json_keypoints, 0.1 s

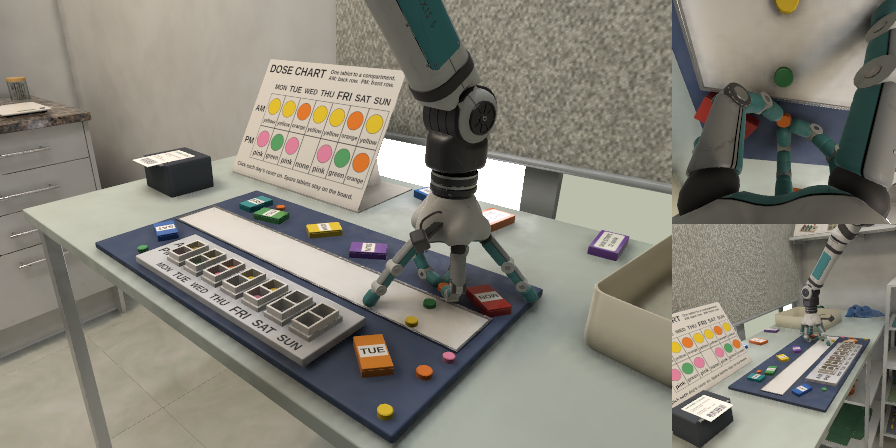R 671 -109 13, 0 0 -100, 63 78 0, 14, tips 0 -16 132, 110 -35 132, 9 12 132, -9 12 132, -108 -35 133. Base. Camera 151 -469 383, 61 69 -40, 75 -66 -1
{"arm": {"points": [670.7, -108.8, 132.7, 659.9, -122.4, 12.7, 681.6, -95.6, 12.7], "thumb": [0.0, -15.8, 131.7], "index": [109.5, -35.3, 132.1], "middle": [8.6, 12.2, 131.7], "ring": [-8.9, 11.9, 131.7], "little": [-108.3, -35.1, 133.3]}, "base": [0.0, 0.0, 0.000]}

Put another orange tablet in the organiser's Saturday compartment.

{"arm": {"points": [670.8, -109.1, 136.6, 661.2, -121.2, 16.6, 680.9, -96.9, 16.6], "thumb": [0.0, -13.5, 131.0], "index": [104.2, -33.6, 136.5], "middle": [7.8, 11.1, 131.4], "ring": [-7.8, 10.9, 131.4], "little": [-102.3, -33.1, 137.3]}, "base": [-0.2, -0.2, 0.000]}
